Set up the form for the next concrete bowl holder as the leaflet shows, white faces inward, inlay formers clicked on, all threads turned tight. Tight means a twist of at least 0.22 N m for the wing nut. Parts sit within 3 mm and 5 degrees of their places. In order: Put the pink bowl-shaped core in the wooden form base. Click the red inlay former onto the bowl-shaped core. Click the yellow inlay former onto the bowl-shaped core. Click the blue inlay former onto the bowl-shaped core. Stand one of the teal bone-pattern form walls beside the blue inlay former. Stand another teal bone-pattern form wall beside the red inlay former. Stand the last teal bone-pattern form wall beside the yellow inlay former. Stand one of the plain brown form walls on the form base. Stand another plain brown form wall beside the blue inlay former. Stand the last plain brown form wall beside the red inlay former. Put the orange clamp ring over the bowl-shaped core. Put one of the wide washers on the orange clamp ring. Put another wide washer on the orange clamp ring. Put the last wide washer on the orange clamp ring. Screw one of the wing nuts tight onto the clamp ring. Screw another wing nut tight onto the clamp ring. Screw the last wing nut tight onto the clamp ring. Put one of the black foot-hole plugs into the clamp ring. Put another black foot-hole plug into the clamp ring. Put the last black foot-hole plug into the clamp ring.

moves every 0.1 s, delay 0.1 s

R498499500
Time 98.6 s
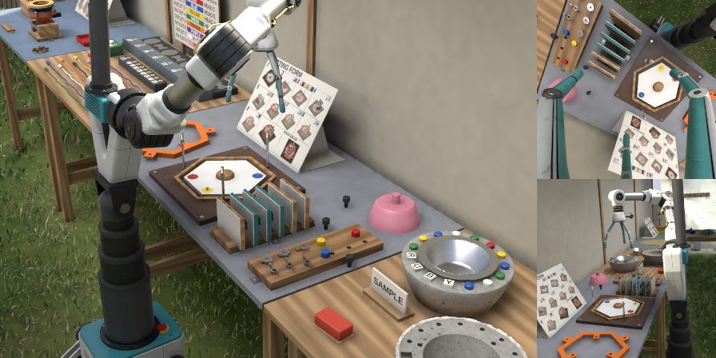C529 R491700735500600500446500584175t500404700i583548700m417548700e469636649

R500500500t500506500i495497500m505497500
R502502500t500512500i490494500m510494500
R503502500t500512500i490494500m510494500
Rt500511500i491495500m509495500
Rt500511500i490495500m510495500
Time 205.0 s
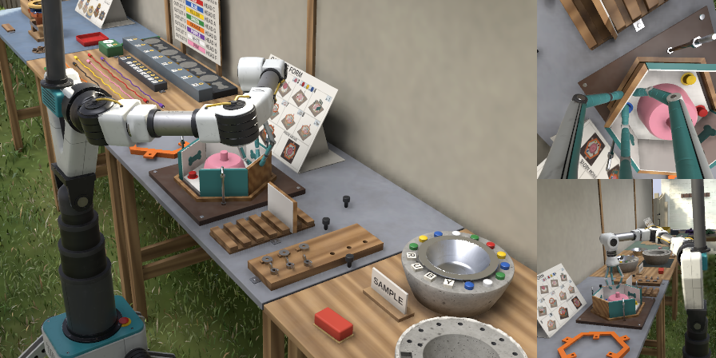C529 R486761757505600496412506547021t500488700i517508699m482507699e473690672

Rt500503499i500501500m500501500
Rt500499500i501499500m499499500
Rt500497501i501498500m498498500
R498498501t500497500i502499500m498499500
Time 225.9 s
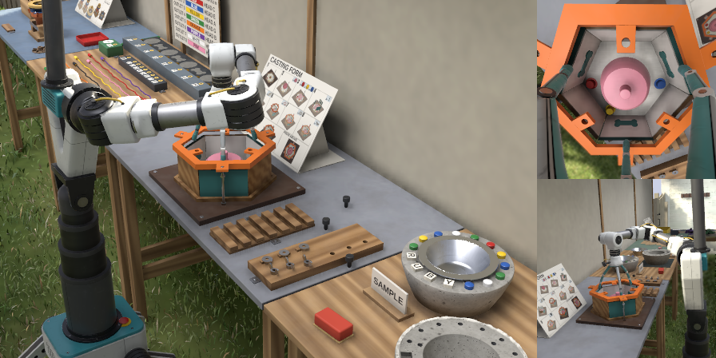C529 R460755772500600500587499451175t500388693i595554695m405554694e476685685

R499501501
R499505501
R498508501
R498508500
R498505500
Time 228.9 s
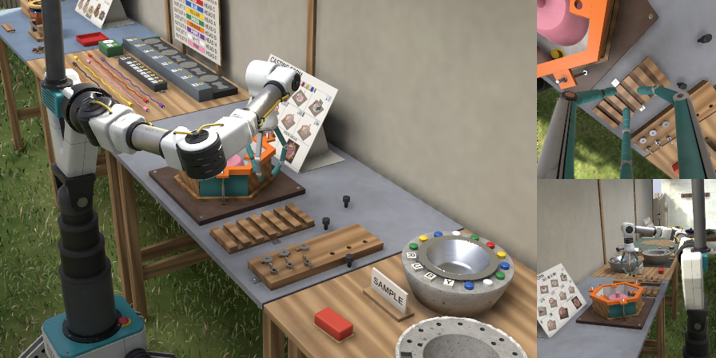C529 R494750712500600500570500429043t500473699i525515700m476514699e451696635

R534507435500511500500t500497501
R534510436499511499500i506503502
R533515437499511499500
R533519439499510499500
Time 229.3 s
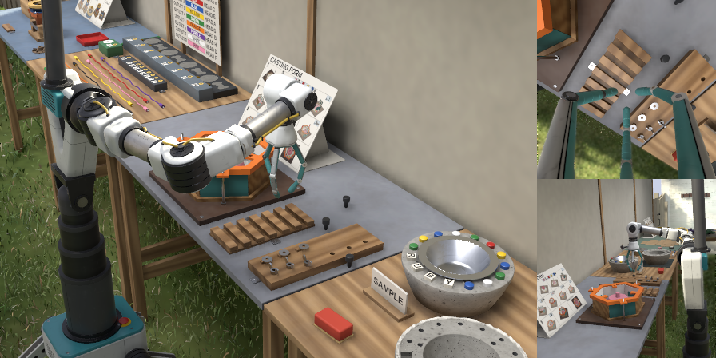C529 R504752693499600501562501421041t500473700i523514699m477514699e445699629

R530528443499509499500
R527536449499507499500
R518538464
R511534478
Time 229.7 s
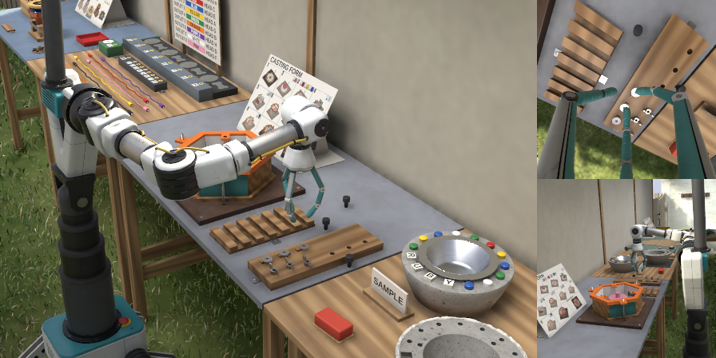C529 R515761674499600500553501415042t500473700i523514699m477514699e441701626

R504523490500501499500
hold
hold
hold
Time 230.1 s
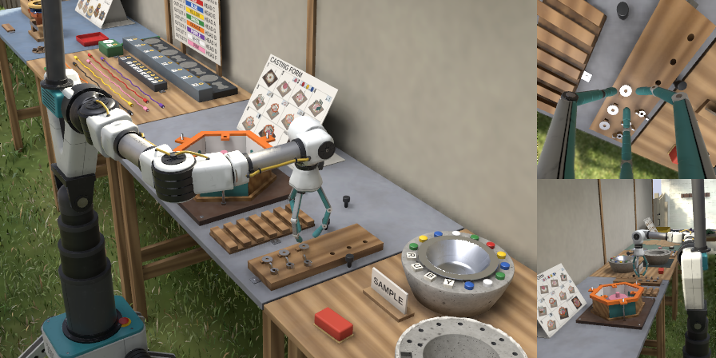C529 R518771668500600500551500414042t500473700i523514699m477514699e439702625

hold
hold
hold
R498507501
R498515502
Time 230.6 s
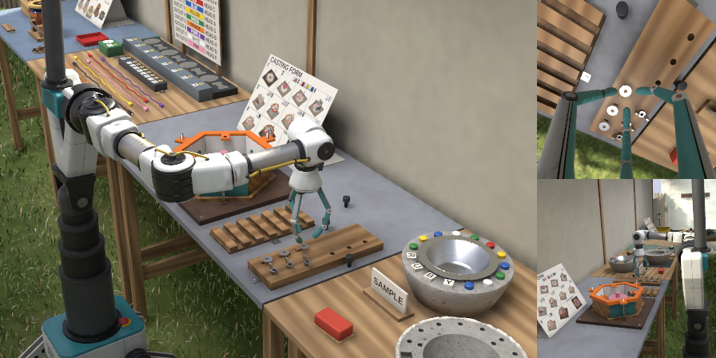C529 R518771668500600500551500414042t500473700i523514699m477514699e439702625

R498523502
R499524502
R499517501
hold
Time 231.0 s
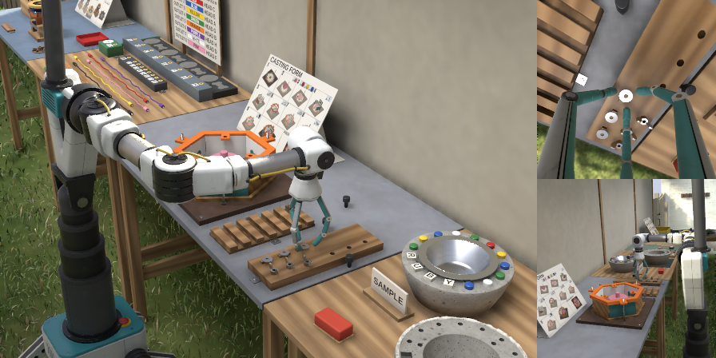C529 R518778669500600500551500414042t500473700i523514699m477514699e439703625

R498502500
hold
hold
hold
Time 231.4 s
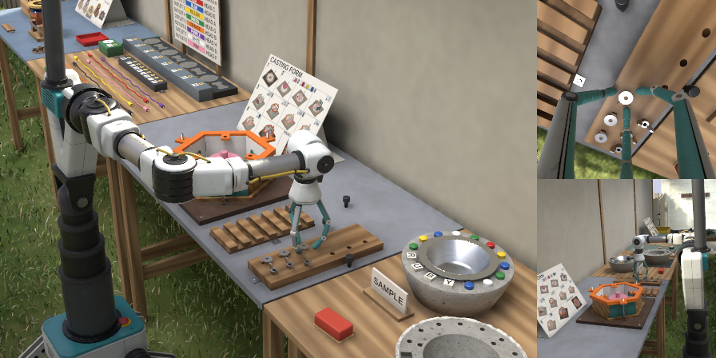C529 R518780669500600500551500414042t500473700i523514699m477514699e439703625

Rt500505500i496497500m504497500
hold
Rt500506500i496498500
Rt500505500i496498500m504498500
Rt500504500i496498500m504498500
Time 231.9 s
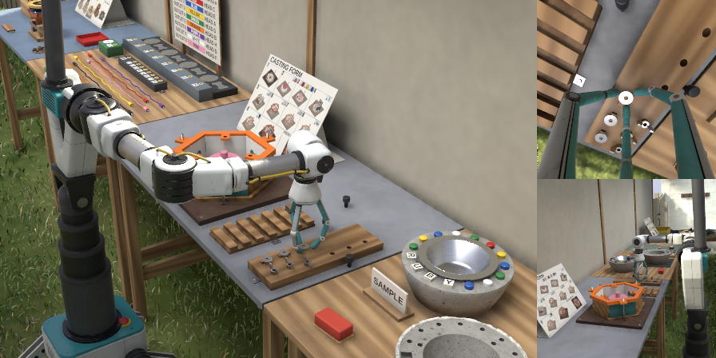C529 R518780669500600500551500414032t500478700i520511699m480511699e439703625

Rt500503499i497498499m503498499
Rt500507498i492495498m508495498
Rt500508498i490495497m509495497
R499492501t500509497i488494496m511494496
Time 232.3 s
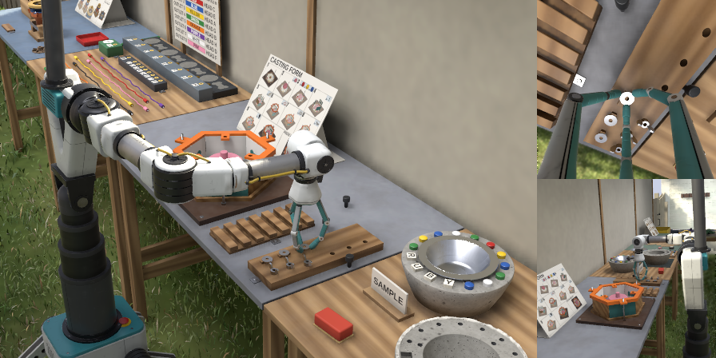C529 R518780669500600500551500414024t500482699i516509699m484509699e439703625

R498482502t500507498i489494496m510495497
R493469509t500505498i492494497m508497497
R483459521t500504499m507497498
R473456534i493495497m507498498
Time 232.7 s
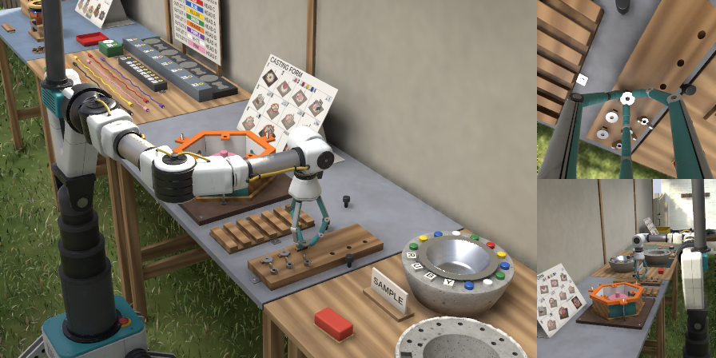C529 R517774670500600500551500414022t500484699i516509699m485509699e439702625

R465458544t500505499i491495497m508497498
R460464551
R458469554
R456474556
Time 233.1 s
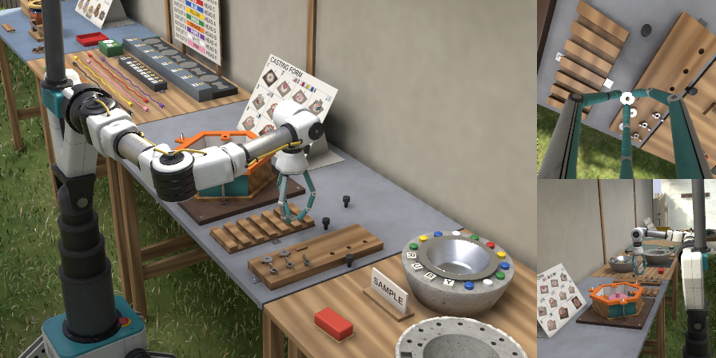C529 R508763682501600500551500414022t500484699i516509699m485509699e439701625

R456477556
R455479557t500504499i492496498m507497498
R455480557i493496498m506498498
R454482558
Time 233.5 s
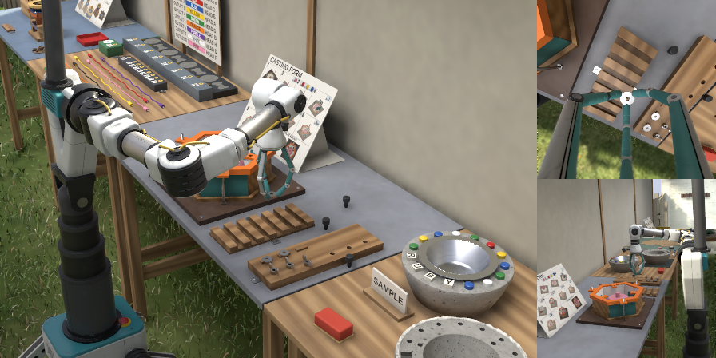C529 R492754703501600500551499414023t500483699i516509699m485509699e446699631

R454483558
R454484558
R454484558
R454485558
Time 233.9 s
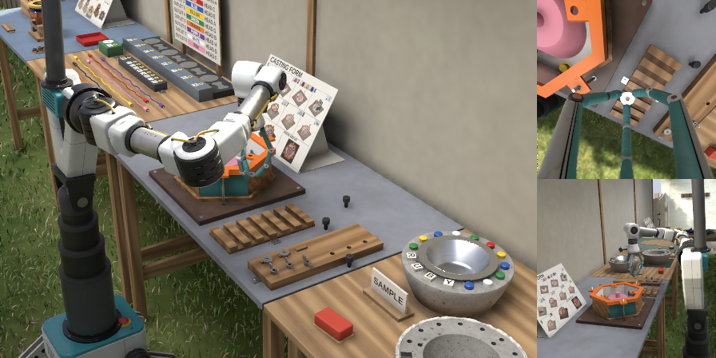C529 R480749720501600500551499414023t500483699i516509699m485509699e454698638

R454486558
R454487558
R454487558
R454488559
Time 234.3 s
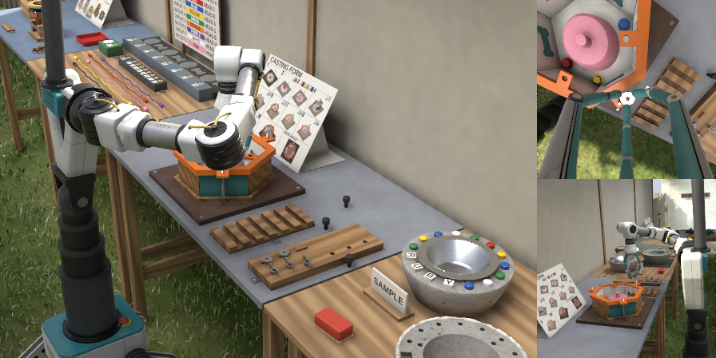C529 R466745739501600500551499414023t500483699i516509699m485509699e465694654

R454489559
R453491559e509444555
R453492559e504441557
R453493559i492497497e500445562
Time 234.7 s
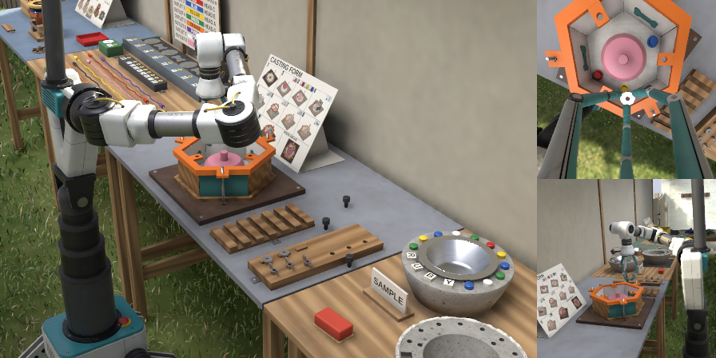C529 R451742758500600500551500414023t500483699i516509699m485509699e474689676

R452496560e501465568
R454503559e500481570
R456509557i492496498m507497498e498491569
R461516548t500505499i491495498m508496498e496497560
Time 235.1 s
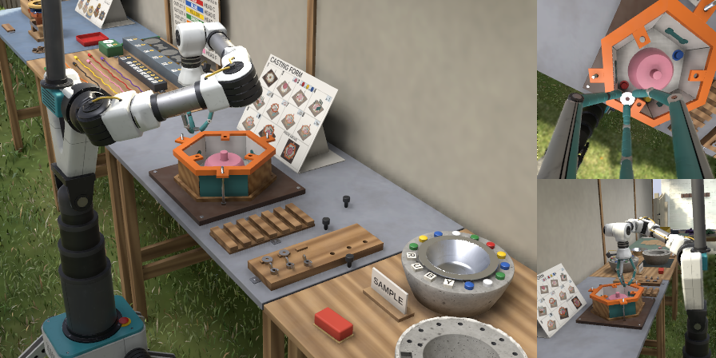C529 R435741780500600499551499414023t500484699i516510699m484510699e474672705

R471522534i491495497
R483521520
R491514509t500503499i493496497m506498498
Rt500502499i494497498m505499498
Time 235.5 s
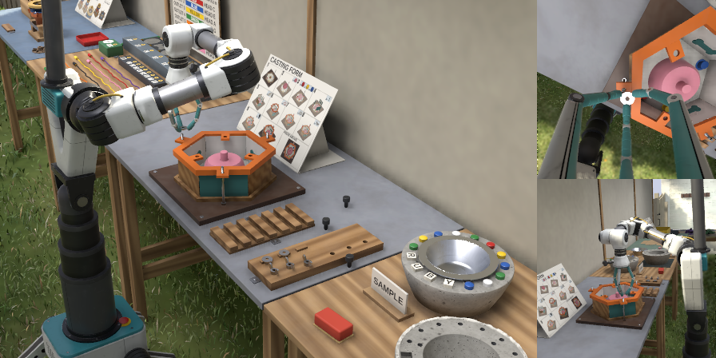C529 R426748791500600499551499414022t500484699i516510699m484509699e474673717

Ri495497499m504499499
Rm505499499
R499499500t500505499i491495497m508497498
Ri490495496m509496497
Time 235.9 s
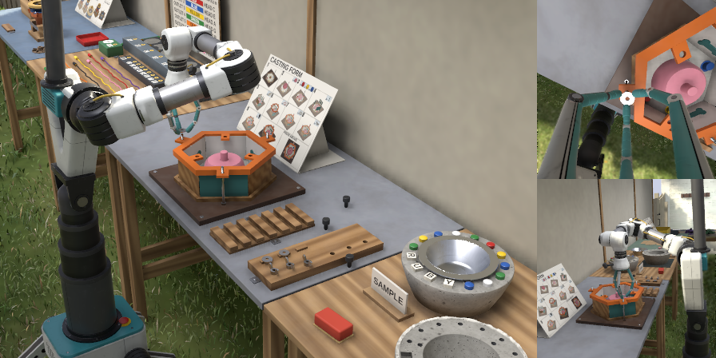C529 R426749792500600500551500414023t500483699i516510699m484510699e474673717

hold
Ri492496498m507497498
Rt500504499i493496498m507498498
Rm506498498
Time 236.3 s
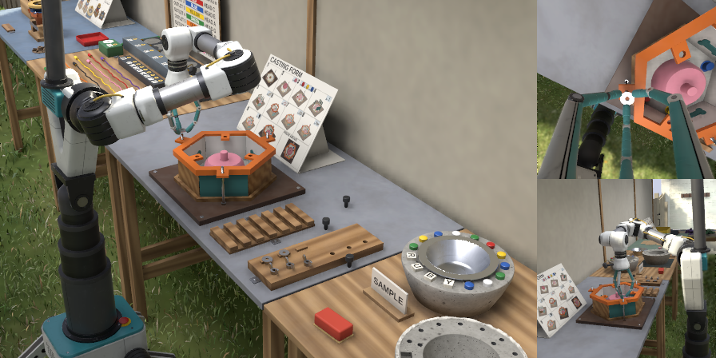C529 R426749791500600500551500414023t500483699i516509699m484509699e474673717

Rt500503499i493496498
Rt500502499i494497498m505499499
R498501501
R497504502t500503499i493496498m505498499
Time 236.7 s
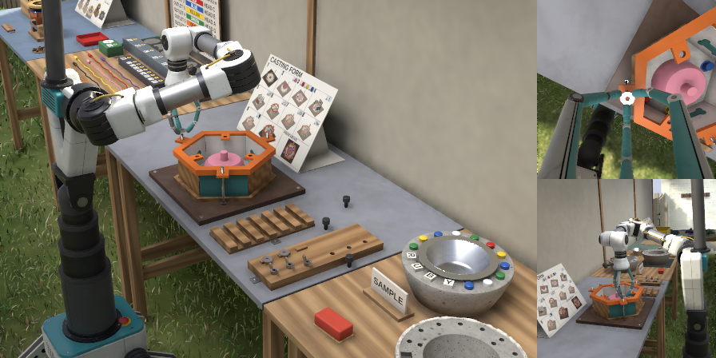C529 R426749791500600500551500414023t500483699i516509699m484510699e474673717

R497506502t500505499i491495497m508496498
R498506502i490495497m509496497
R498506501
R498506500i492496497m507497498
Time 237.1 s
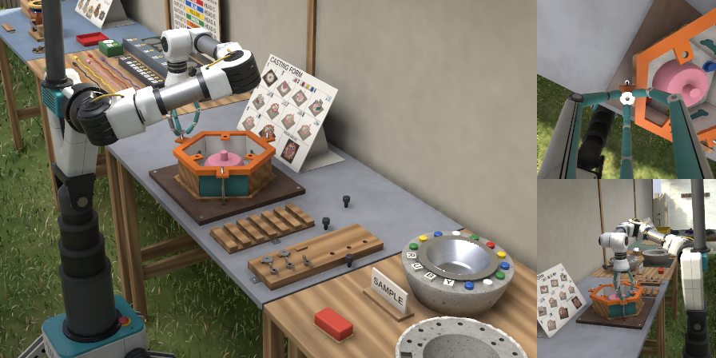C529 R425750792500600500551500414023t500483699i516509699m485510699e474674718

R498507500t500503499m506498498
R499507500i493497498m505498499
R499507500
R499506500i492496498m506498498
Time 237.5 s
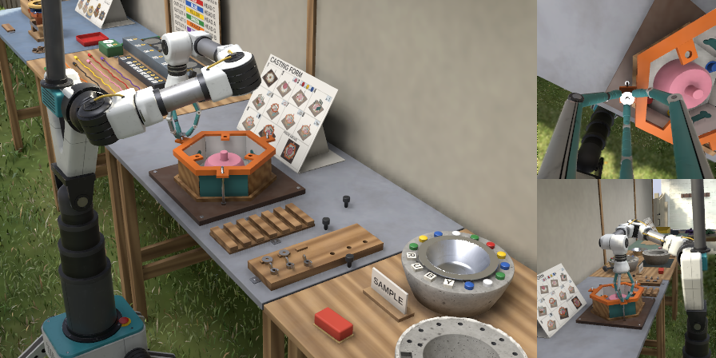C529 R425753792500600500551500414023t500483699i516509699m484510699e474676718

hold
hold
hold
hold
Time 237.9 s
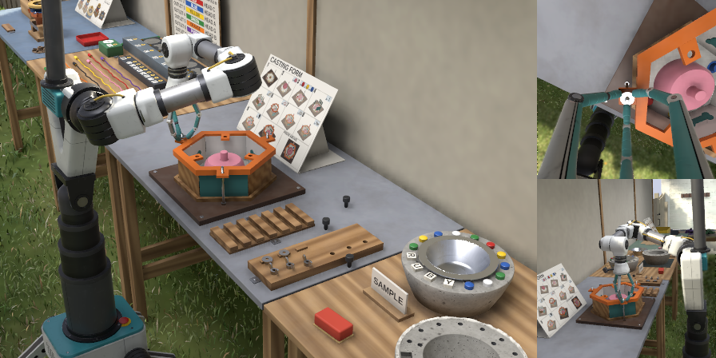C529 R425755792500600500551500414023t500483699i516509699m484510699e474676719

Rt500502500i496498499m503499499
R498498501t500501500i499500500m501500500
Rt500499500i501500500m499500500
Rt500498500i501501500m499501500
Rt500497500i502501500m498501500
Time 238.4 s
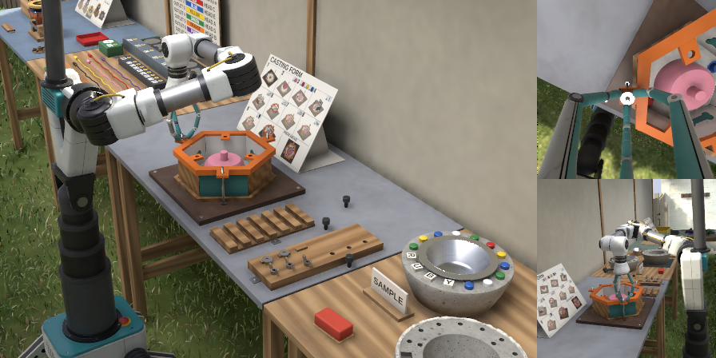C529 R425754792500600500551500414025t500482699i517510700m483510699e474676719

R499497500t500497500i502501500m498502500
R500488499t500493500i506503500m494503500
R502479495t500493500
R511472481
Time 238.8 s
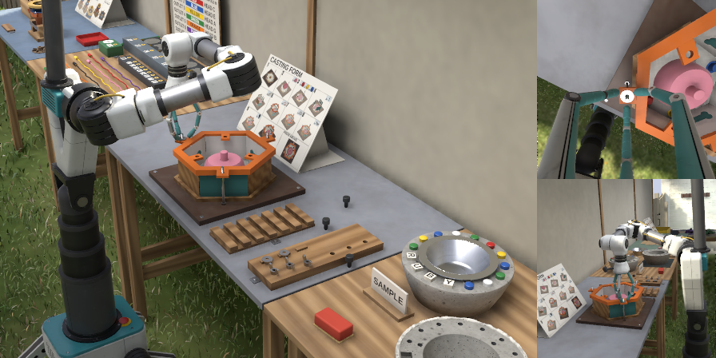C529 R426753792500600500551500414036t500476699i521512700m479513699e474676718

R520472464
R529477449e503500432
R534485441e501506422
R536491438e497512418
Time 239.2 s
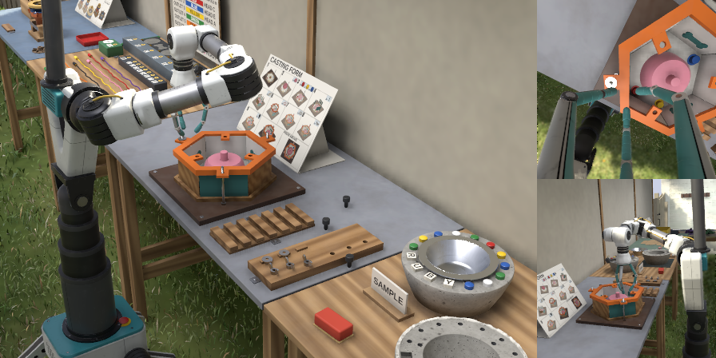C529 R433744780500600501551501414041t500473699i523513700m477514699e475674705

R536495438e492516418
R536498438
R536500438
R536501438
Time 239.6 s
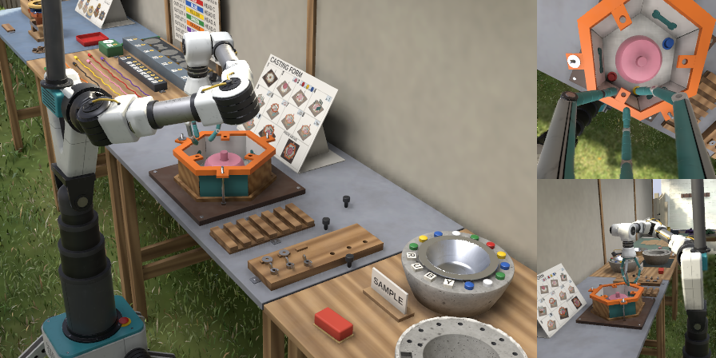C529 R445743760500600501551501414041t500473699i523513700m477514699e473678679

R536502438
R536503438
R537503438
R537504438
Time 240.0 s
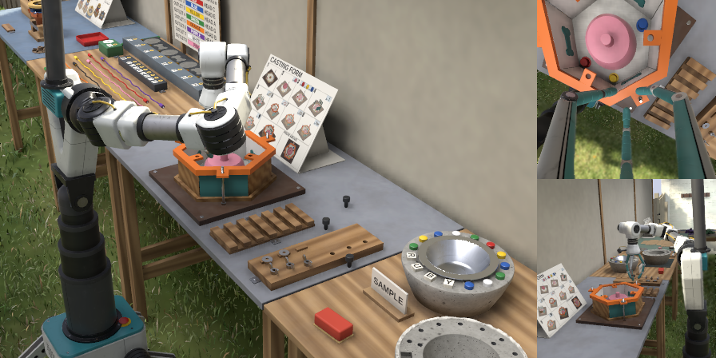C529 R457744739500600501551501414041t500473699i523513700m477514699e465687655

R537504438
R536505438
R536506438
R536507438
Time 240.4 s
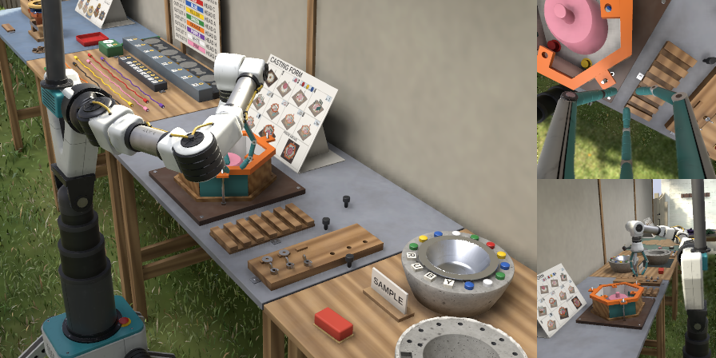C529 R470746719500600501551501414041t500473699i523513700m477514699e452695636

R536508438
R536509438
R536510439
R535513439
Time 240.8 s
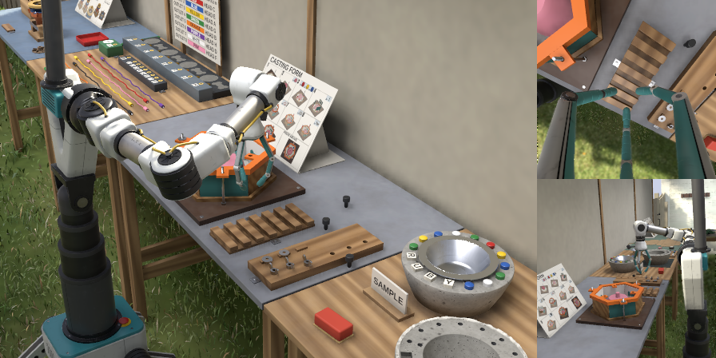C529 R482749698500600501551501414041t500473699i523513700m477514699e440700625

R535515439
R535519440
R534523441
R532530445
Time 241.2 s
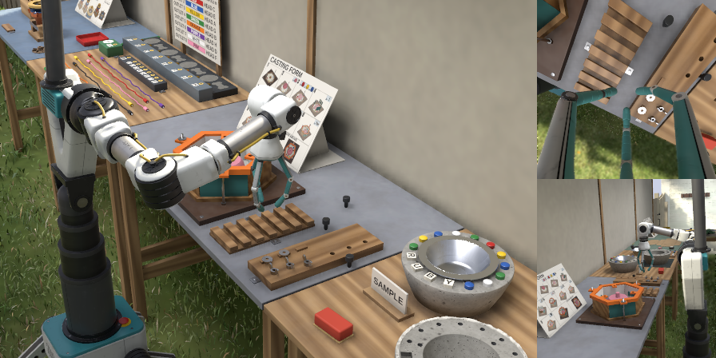C529 R494755678499600501551501414041t500473699i523513700m477514699e431703620

R528536451
R520537464
R512533478
R505522489
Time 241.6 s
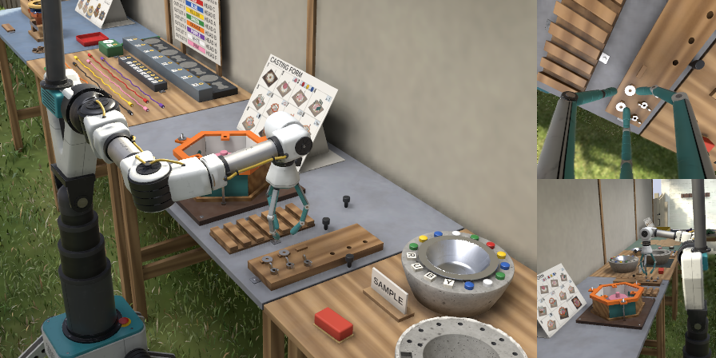C529 R503766663499600501551501414041t500473699i523513700m477514699e427704618

hold
hold
hold
hold
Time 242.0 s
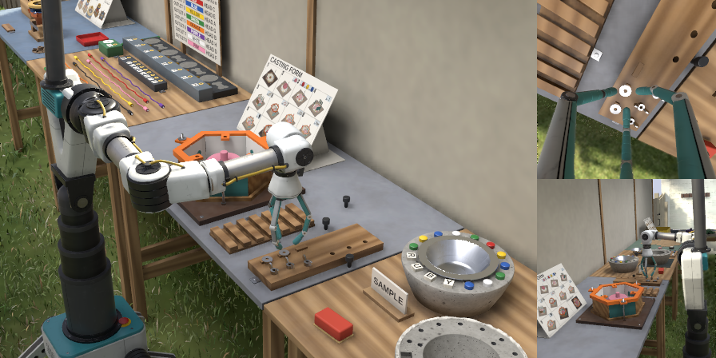C529 R504771661500600500551500414041t500473699i523513700m477514699e426704617

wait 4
R499498501
hold
hold
R499507501
R499515501
R498523501
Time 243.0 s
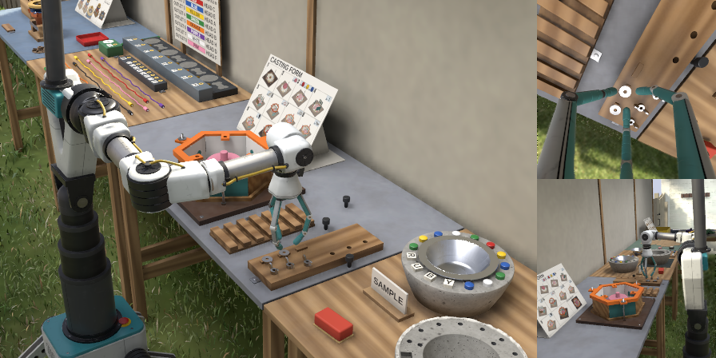C529 R504772661500600500551500414041t500473699i523513700m477514699e426704617

R498524500
R498518500
hold
hold
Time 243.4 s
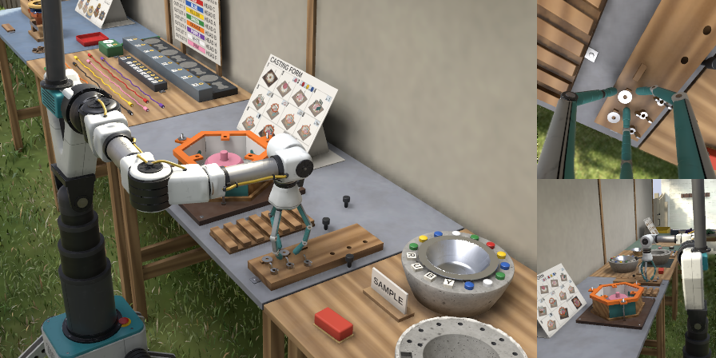C529 R504780661500600500551500414041t500473699i523513700m477514699e426704617

hold
hold
Rt500503500i498499500m502499500
Rt500505500i496497500m504498500
Ri496497500
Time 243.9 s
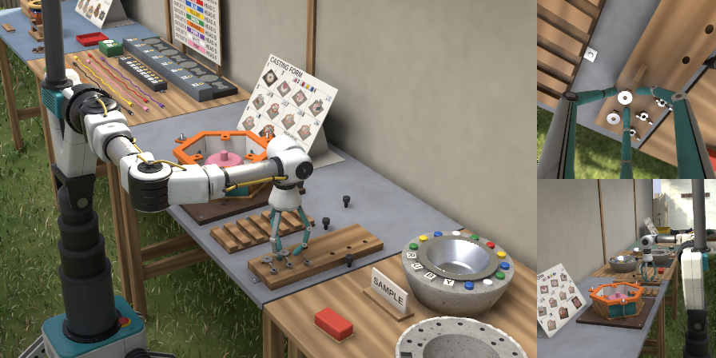C529 R504780661500600500551500414039t500475699i522513700m478513699e426704617

Rt500505500i496498500m503498500
Rt500505500i495498500m503498500
Rm503498500
Rt500501500m501499500
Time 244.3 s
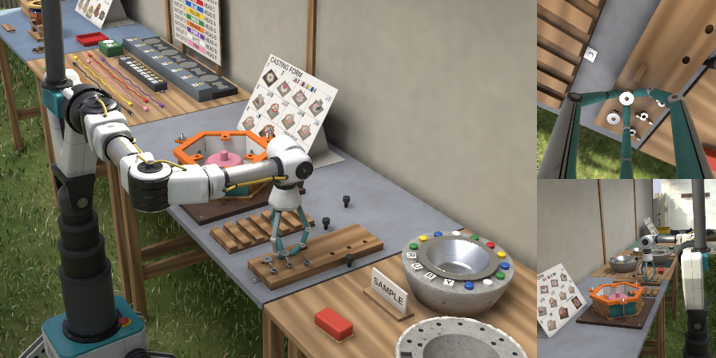C529 R504780661500600500551500414026t500482699i516510700m482510699e426704617

Rt500505498i493496497m507496498
R499497501t500510497i488493495m512493496
R498489501
R497479504m512493496
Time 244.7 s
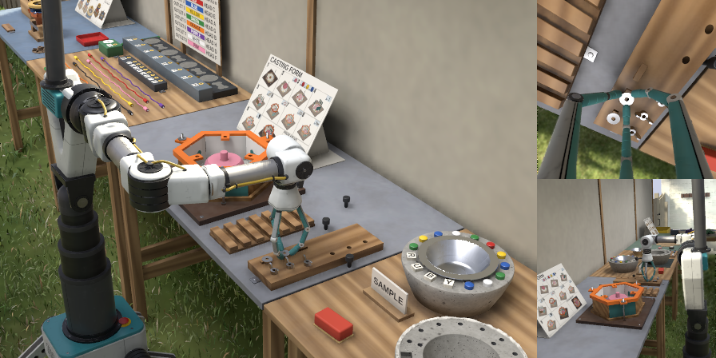C529 R504780661500600500551500414022t500484699i514508698m483510699e426704617

R490469514t500507498i490495497
R482463527t500506498i490496497m511493496
R474463540m510494496
R470465548i491496498m510494497
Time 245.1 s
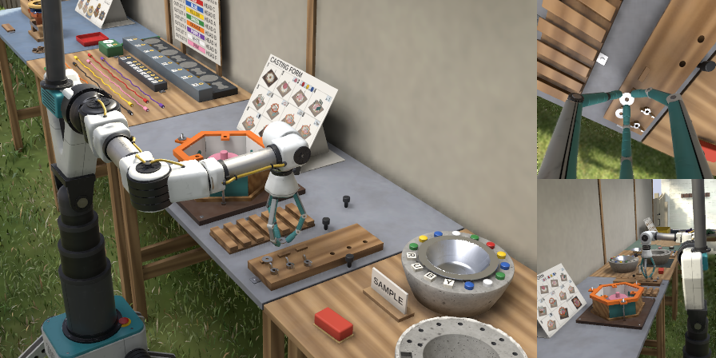C529 R501770666500600500551500414022t500484698i514508698m483510699e426703617

R467469551i491496498
R466472553
R465474553
R465476554t500504499i491497497m509494497
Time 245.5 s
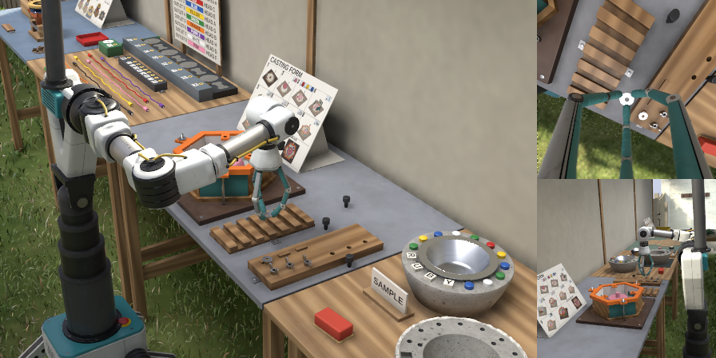C529 R491760683501600500551500414022t500484698i514508699m483510699e430702619

R465476554i492497497
R464477554m508495497
R464477555t500504499i493498498
R464478555i494498498
